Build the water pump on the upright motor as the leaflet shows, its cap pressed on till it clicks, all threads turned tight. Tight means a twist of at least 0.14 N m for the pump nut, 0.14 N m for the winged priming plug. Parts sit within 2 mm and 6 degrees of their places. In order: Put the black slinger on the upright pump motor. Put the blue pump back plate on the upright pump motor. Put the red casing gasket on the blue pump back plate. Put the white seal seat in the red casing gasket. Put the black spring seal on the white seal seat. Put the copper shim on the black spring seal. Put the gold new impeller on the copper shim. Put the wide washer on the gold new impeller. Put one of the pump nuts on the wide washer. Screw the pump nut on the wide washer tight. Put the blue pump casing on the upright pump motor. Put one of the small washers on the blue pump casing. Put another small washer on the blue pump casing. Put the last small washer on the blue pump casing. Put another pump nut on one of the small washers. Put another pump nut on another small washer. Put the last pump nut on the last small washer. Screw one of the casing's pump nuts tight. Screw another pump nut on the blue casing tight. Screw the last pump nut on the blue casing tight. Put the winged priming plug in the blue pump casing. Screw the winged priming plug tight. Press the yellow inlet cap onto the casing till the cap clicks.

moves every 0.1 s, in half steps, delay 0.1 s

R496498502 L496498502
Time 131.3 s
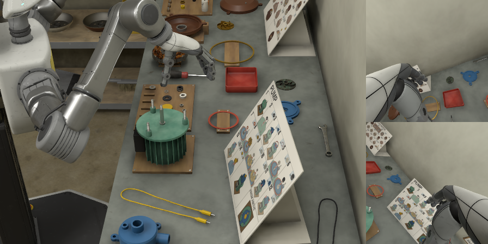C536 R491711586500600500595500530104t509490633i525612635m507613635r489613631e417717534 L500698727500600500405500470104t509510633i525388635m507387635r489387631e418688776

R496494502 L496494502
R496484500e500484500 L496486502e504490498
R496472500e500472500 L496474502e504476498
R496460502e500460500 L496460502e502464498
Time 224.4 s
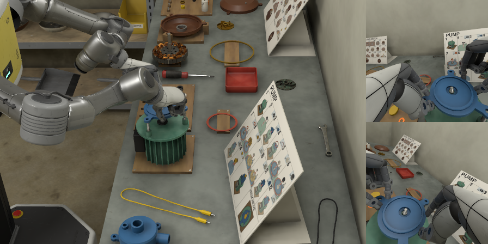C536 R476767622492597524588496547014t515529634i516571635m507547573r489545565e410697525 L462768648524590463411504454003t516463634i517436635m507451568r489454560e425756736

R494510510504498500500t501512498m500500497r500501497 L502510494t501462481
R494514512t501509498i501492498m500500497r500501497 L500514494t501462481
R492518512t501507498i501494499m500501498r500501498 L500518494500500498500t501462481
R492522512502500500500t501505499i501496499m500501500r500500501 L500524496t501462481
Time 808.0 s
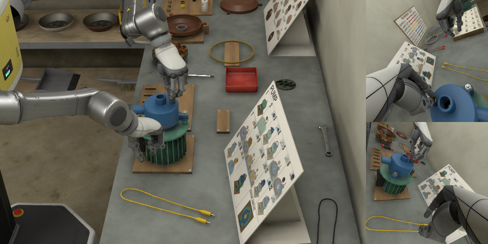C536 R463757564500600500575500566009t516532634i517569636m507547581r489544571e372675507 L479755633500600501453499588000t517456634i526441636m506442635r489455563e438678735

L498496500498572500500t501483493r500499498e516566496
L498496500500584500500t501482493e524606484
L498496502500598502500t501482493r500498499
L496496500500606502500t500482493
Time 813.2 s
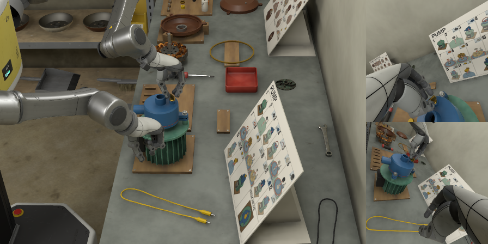C536 R463757564500600500575500567009t516532634i517569636m507547581r489544571e372675507 L478755634500600500411500455004t517460635i525439636m507439636r489457572e443686709

Lt501495500i500506500m500506500
Lt500498500i500503499m500503500
Lt501493497i499505497m500502497r500500499
Lt501485494i498508496m499505496r500500497
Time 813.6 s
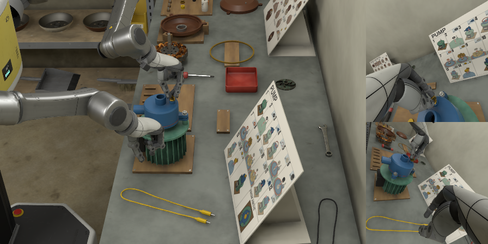C536 R463757564500600500575500567009t516532634i517569636m507547581r489544571e372675507 L478755634500600500411500455001t517458635i526440636m507442636r489457572e443686709

Lt502480491i497512495m499508495
Lt502481492r500500497
L498498502498516500500t502482493r500500497e498492514
L498498502498556500500t502482493r500500497
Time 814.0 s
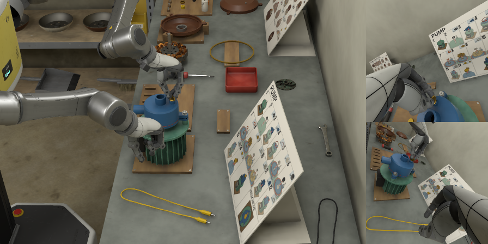C536 R463757564500600500575500567009t516532634i517569636m507547581r489544571e372675507 L478755634500600500409500459000t517457634i526441636m507443635r489457568e443685711

L500496502500592500500t501482493r500500497
L500496502500606500500t501482493r500500497e492504594
L498498502498608500500t501482493r500499497
L498498502498608500500t501482493r500499497
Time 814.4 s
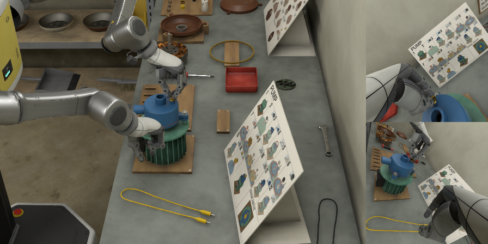C536 R463757564500600500575500567009t516532634i517569636m507547581r489544571e372675507 L478755634500600501402500519000t517457634i526441636m507443635r489456564e441685728

L498498502498604500500t501482493e485496562
L498498500498596500500t501482493r500499498
L496498500498590500500t501482493e490458504
L498498502498582502500t501482493r500499499
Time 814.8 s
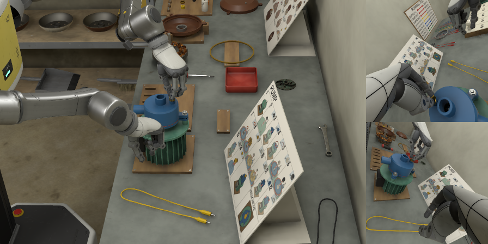C536 R463757564500600500575500566009t516532634i517569636m507547581r489544571e372675507 L479755633500600501447499585000t517456634i526441636m507442635r489455561e438680736

L500496500498576500500t501482493r500498499e504506490
L498496500498576500500t501482493e516574498
L498498500500586500500t501481493e524610482
L498498500500600502500t501481493
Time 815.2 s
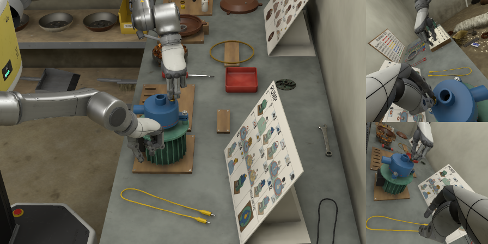C536 R463757564500600500575500567009t516532634i517569636m507547581r489544571e372675507 L479755633501600500502500600000t517457634i526441636m507443635r489453560e440690734

L496496500500608502500t501482493
L496496500500608502500t501482493
L496498500502608502500t501482493e512526368
L494498500502604502500t501485494i498510496m499506497
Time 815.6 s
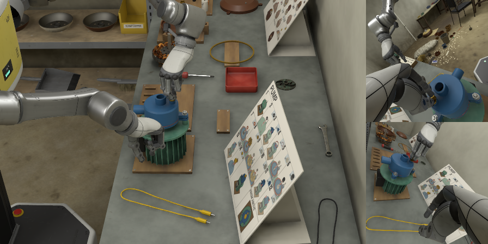C536 R463757564500600500575500567009t516532634i517569636m507547581r489544571e372675507 L479755633501600499572500570000t517457634i526441636m507443635r489453560e444701715

L494496500502570502500t500494498i499504499m500502499
Lt500501500i500499500m500499500
hold
Li500499500m500499500
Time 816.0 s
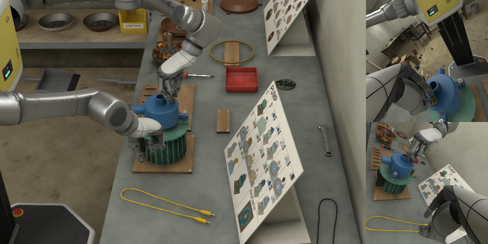C536 R463757564500600500575500567009t516532634i517569636m507547581r489544571e372675507 L479755632500600499589501545002t517459634i526440636m507442635r489453560e444702704

Lt500500499i500499500m500499500
Lt500502500i500497500m500497500
Lt499504500i500495500m500494500r500501503
Lt499505500r500501505
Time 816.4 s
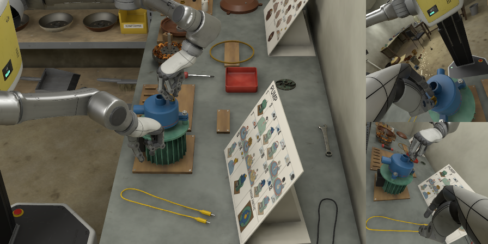C536 R463757564500600500575500567009t516532634i517569636m507547581r489544571e372675507 L478755632500600500589500545005t517461634i526438636m507440635r489453560e444702704

Lr500501506
L496498504t500501500i500497500r500501506
L496490504500496500500t500501500i500496500m500498500r500502505
L496480504500486500500i500495500r500502504
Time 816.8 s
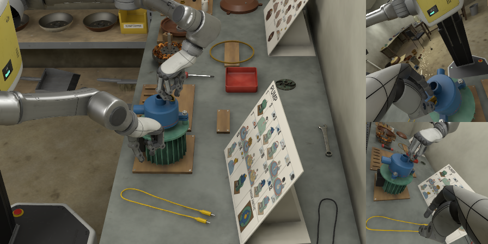C536 R463757564500600500575500567009t516532634i517569636m507547581r489544571e372675507 L478755632500600500589500545013t516465634i525436635m507435635r489455568e444701704

L498482504500458498500t499504500i500494500m500495500e503486544
L500492504500426498500i500497500r500501502e501488580
L500496506498410500500r500500501e494488602
L498496506496406500500
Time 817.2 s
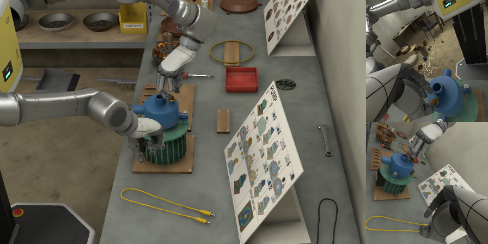C536 R463757564500600500575500567009t516532634i517569636m507547581r489544571e372675507 L479752633501600501566499575021t515468634i525430635m507431635r489457571e444698720

L496498504496404500500e485468588
L496500504498408500500
L496496502496440500500
hold
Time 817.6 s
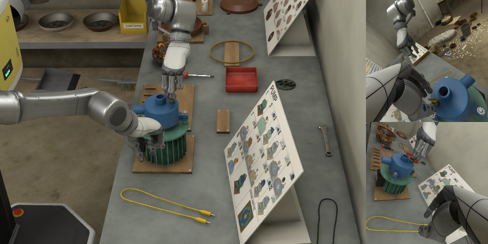C536 R463757564500600500575500567009t516532634i517569636m507547581r489544571e372675507 L479752633500600500504500600022t515468634i525430635m507430635r489456571e440690734

hold
hold
hold
L498500504502466498500t500498500
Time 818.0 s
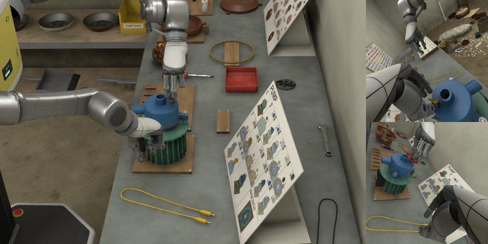C536 R463757564500600500575500567009t516532634i517569636m507547581r489544571e372675507 L479752633500600499503501600022t515468634i525430635m507430635r489456571e440690735

L500500504502432498500t501497500i500504500m500504500e486438510
L494498504500420498500t501493499i500502500m500502500e488454510
L492498502498420500500t500499500i500499500m500499500e498506510
L494500502498416500500t500499500i500501500m500501500e506534504
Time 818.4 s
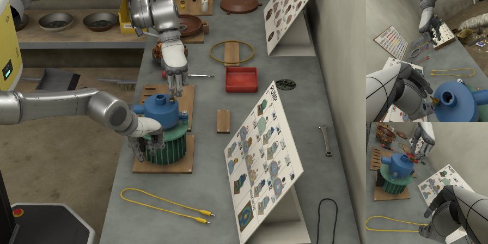C536 R463757564500600500575500567009t516532634i517569636m507547581r489544571e372675507 L479752634500600501459499591015t516464634i525433635m507432635r489456571e438683738

L498500502498410498500t500493498i500504499m500504499r500500499
L498498502500406496500t500501500i500500501m500500501r499500500
L496498500500404498500t500501500i500499500m500499500r500500501e515508444
L496496500500406498500t500495499i499503499m500503499r500500499
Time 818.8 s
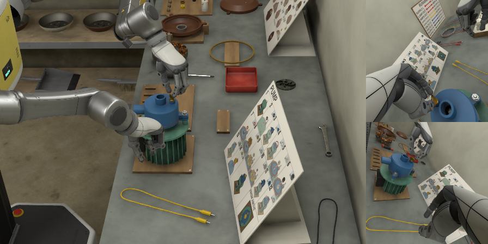C536 R463757564500600500575500567009t516532634i517569636m507547581r489544571e372675507 L479753634499600500408500539014t516463634i525432636m507432635r489456571e440687732

L496498500502406498500t500502501i500502500m500501500r501500500
L496498502502404498500e510488406
L494498502502404498500m500499501r500500501e504478402
L494500502502422498500
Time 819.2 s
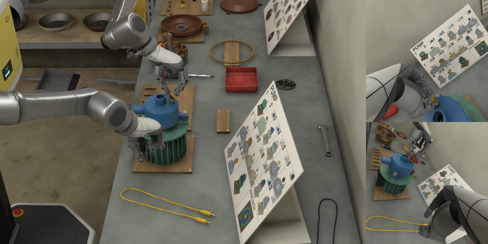C536 R463757564500600500575500567009t516532634i517569636m507547581r489544571e372675507 L478753634500600499404500472014t516464634i525434636m507434635r490456571e442685715

L496510500504460500500
L498514502502488500500
L498512504
L496508504t501496500i500504500m500503500
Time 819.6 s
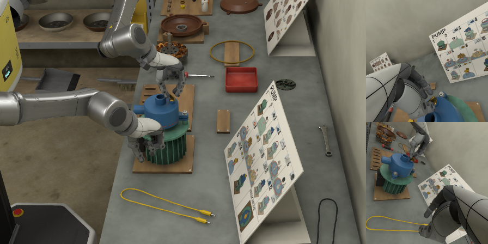C536 R463757564500600500575500567009t516532634i517569636m507547581r489544571e372675507 L478755634501600499411500455013t516464634i525434636m507434635r489456572e443686710

Lt501495500i500505500m500505500
Li500506500m500505500
Lt501496500i500506500m500505500
Lt501496500m500505500
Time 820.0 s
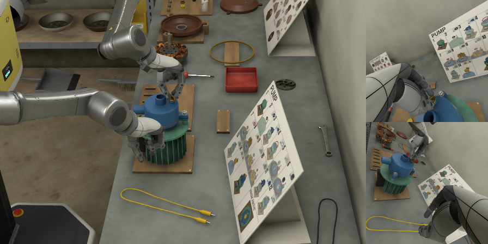C536 R463757564500600500575500567009t516532634i517569636m507547581r489544571e372675507 L478756634501600500411500455004t517459634i526439636m507439635r489456572e443687710

Lt500498500i500501499m500505500
Lt500494498i499506498m500502499
Lt502479491i497513495m499508495r500500497
Lt504466483i495520492m499514491
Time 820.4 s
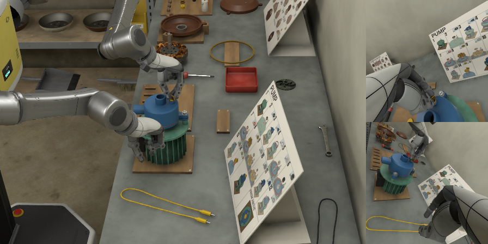C536 R463757564500600500575500567009t516532634i517569636m507547581r489544571e372675507 L478756634501600500411500455000t517458634i526440636m507442636r489456571e443687710

Lt505462479i494522489m498517489r500500497
L498498502500512500500t505463480i495522490m497517490r500500497
L498498502500540500500t505463479r500500497
L498498500500562500500t505463479r500500497e497492554
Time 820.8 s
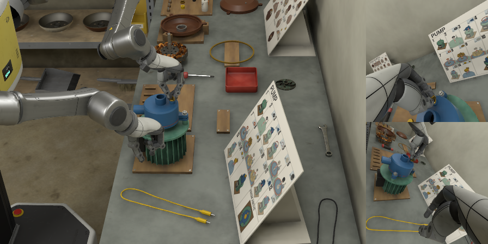C536 R463757564500600500575500567009t516532634i517569636m507547581r489544571e372675507 L478756634501600500408501461000t517457634i527443636m509443635r489456567e443687713

L498498502500572500500t505462479r500500497
L498498500500572500500t505463479m496518489r500499497
L498498500500572500500t505463479r500499497
L498498500498572500500t505463479r500499497e491504562
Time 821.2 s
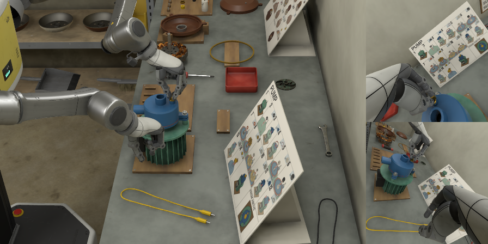C536 R463757564500600500575500567009t516532634i517569636m507547581r489544571e372675507 L479756634501600501401501511000t517456634i528443636m509443635r489456563e442686726

L498498500498572502500t505462479r500499498
L498498500498570502500t505462479
L496498500498570500500t506462479r500498499
L496498502498572500500t506462479
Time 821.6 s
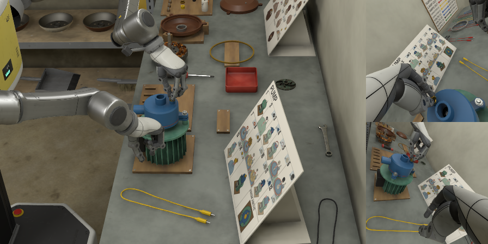C536 R463757564500600500575500567009t516532634i517569636m507547581r489544571e372675507 L479756634500600501420500559000t517457634i528443636m509443635r489454561e439686736

L496498502500572502500t506462479i493519491e492472508
L496498502500570502500t506462479
L498498502500570500500t506463479i493520490
L498498502500570500500t506462479
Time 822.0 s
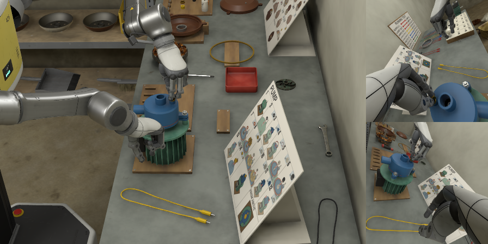C536 R463757564500600500575500566009t516532634i517569636m507547581r489544571e372675507 L479756633500600501460500592000t517456634i526442636m508443635r489453560e438680736

L498498502500570500500t506462479
L496498502500566500500t506462479m497517490
L496498502500552500500t506462479i494522489m497516490
L496498502500540500500t506462479
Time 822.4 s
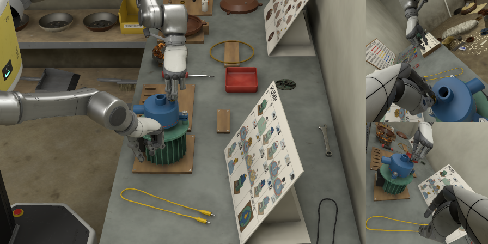C536 R463757564500600500575500567009t516532634i517569636m507547581r489544571e372675507 L479756633501600499510500599000t517456634i526441636m506445634r489453560e441690733

L496498502502536500500t506462479i494524489m499514491
L496498500502534500500t506463479i495525488m499513492
L496498500502534500500t506462479
L496498502502534500500t506462479e507516462
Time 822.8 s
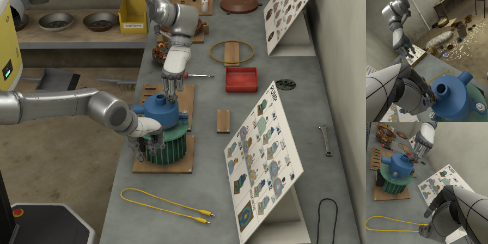C536 R463757564500600500575500567009t516532634i517569636m507547581r489544571e372675507 L479756633500600499531500595000t517457634i526440636m509445634r489453560e442695728

L496498502502536500500t506462479
L496498502500530500500t506461479i494524489
Lt506461478
L496498504502508498500t507461479
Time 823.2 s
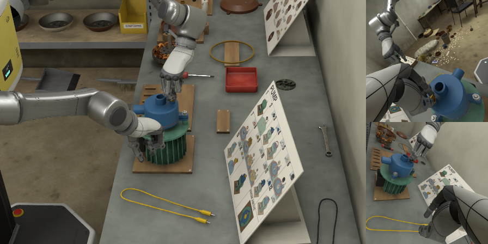C536 R463757564500600500575500567009t516532634i517569636m507547581r489544571e372675507 L479756633500600499550501587000t517458634i525439637m509446634r489453560e443697724

Lt507461479i495526488
Lt507461479
Lt507461479
Lt507461479i495527487m497512493
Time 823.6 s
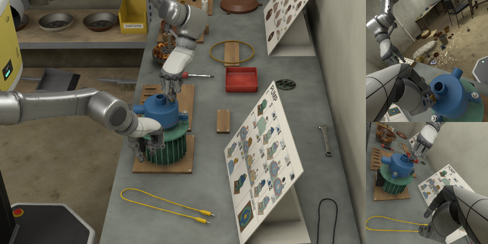C536 R463757564500600500575500567009t516532634i517569636m507547581r489544571e372675507 L479756633500600500550500586000t517457634i524438637m508446634r489453560e443697723

Lt503477490i498516494m498507496
Lt500498499i500502499m501500500
Lt500501500i499500500m504497501
Li500499500m502497501
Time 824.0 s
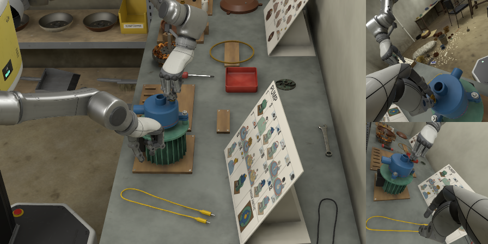C536 R463757564500600500575500567009t516532634i517569636m507547581r489544571e372675507 L479756633500600500551500586002t517460634i524437637m508446634r489453560e443697723

L498498502500502500500t500500499
Li500499500m501498500
Lt500503500i499496500m501495500
Lt499506500i500495498m500489500r500502505
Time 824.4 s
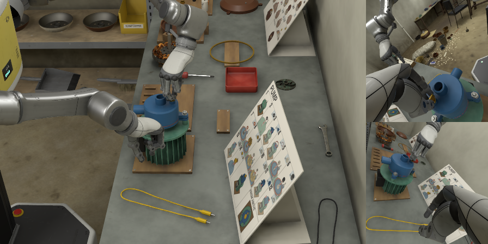C536 R463757564500600500575500567009t516532634i517569636m507547581r489544571e372675507 L479756633500600500551500586008t517462634i524434637m509442634r489453560e443697723

Lt499506500i501497498m500491501r500503507
Lt500503500i501501498m499495501r500503507
L498492502500498500500m499498501r500501506
L498482504500492500500t500499500i501502500m498499501
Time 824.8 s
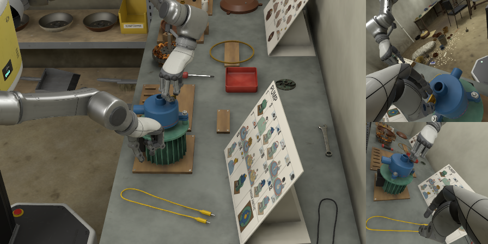C536 R463757564500600500575500567009t516532634i517569636m507547581r489544571e372675507 L479755633500600500551500586016t516466634i525433635m508434635r489456568e443697723

L498476504500478500500t500502500i501497500m499496500r500500503
L498484504500456500500m499496500e493474534
L496494504500442500500m500497500e489462542
L496498504498436498500
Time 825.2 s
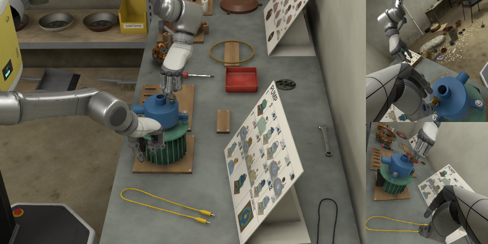C536 R463757564500600500575500567009t516532634i517569636m507547581r489544571e372675507 L479752633500600501526499597021t516468634i526430635m507430635r489456571e442691729

L498498504498448498500
L496498502498472500500
L498498502498492500500
hold
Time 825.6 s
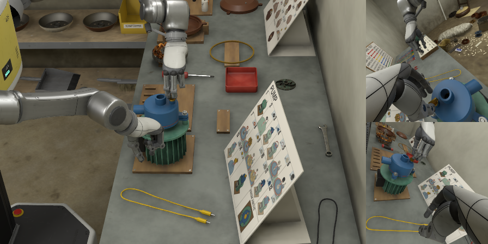C536 R463757564500600500575500567009t516532634i517569636m507547581r489544571e372675507 L479752633500600500502500600022t516468634i526430635m507430635r489456571e440686734

hold
hold
L494490514t500502500i500498500m500498500
L492482530t499506500i500495500m500495500
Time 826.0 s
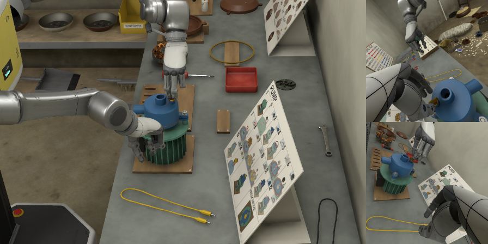C536 R463757564500600500575500567009t516532634i517569636m507547581r489544571e372675507 L479752634500600500502500600022t515468634i526430635m507430635r489456571e440685735

L489484562t499509500i500492500m500491500e483488548
L486492594500498500500t498511500i500490500m500490500
L482496612t498510500i500490500m500490500
L482500614500498500500
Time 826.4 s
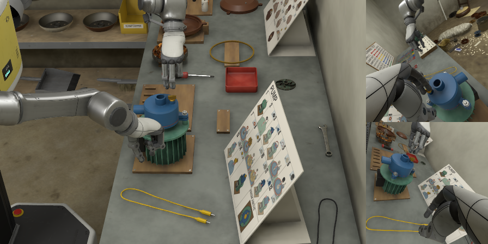C536 R463757564500600500575500567009t516532634i517569636m507547581r489544571e372675507 L476750651501600500501500600045t514480634i526419635m507418635r489456571e434683750

L484520608e461508577
L484542600502498502500
L485566584
L489584570
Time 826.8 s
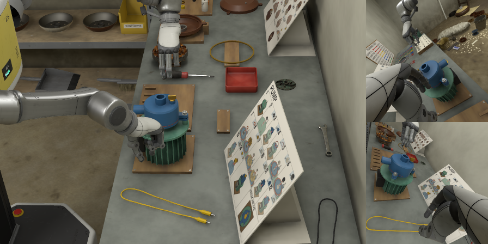C536 R463757564500600500575500566009t516532634i517569636m507547581r489544571e372675507 L473760673501600500500500600051t513483634i526416635m507415635r489456571e425687766

L491596562500498500500e484544530
L491596560
L489594558500498500500
L489596556
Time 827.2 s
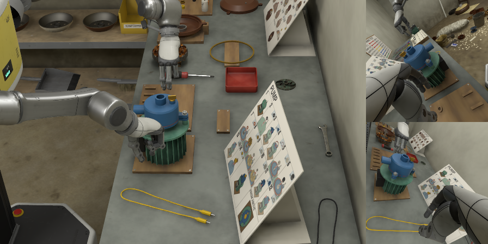C536 R463757564500600500575500567009t516532634i517569636m507547581r489544571e372675507 L471781685500600500498500600052t513483634i526415635m507415635r489456571e422696772

L491596556500498500500
L491590552e490542514
L493568540e494532506
L494544526
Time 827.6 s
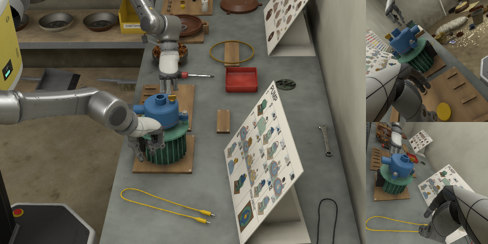C536 R463757564500600500575500567009t516532634i517569636m507547581r489544571e372675507 L470798695500600499498501600052t513483634i526415635m507415635r489456571e419706776

L496520512
hold
hold
L498498502
hold
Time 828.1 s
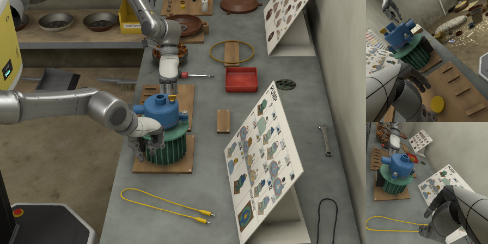C536 R463757564500600500575500567009t516532634i517569636m507547581r489544571e372675507 L470800696500600500498500600052t513483634i526415635m507415635r489456571e418707776

L498506500
L498518498502498500500
L498530498
L498536500
